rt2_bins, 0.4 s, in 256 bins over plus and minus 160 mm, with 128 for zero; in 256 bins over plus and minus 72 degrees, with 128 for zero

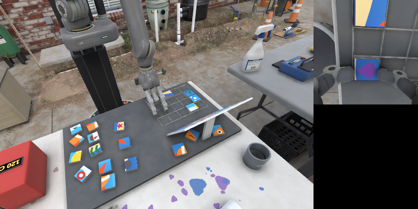R 480 179 26, 4 -1 -100, 100 -4 4, 39, tips 0 -32 158, 30 115 165, 0 31 160, -30 115 165. Base. Camera 1075 -62 590, -66 30 -69, 48 87 -8

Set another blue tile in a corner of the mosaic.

0 128 128 128 128 128 128 183 128 125 129 128 129 127 128 132 129 128 129 127 128 128 128
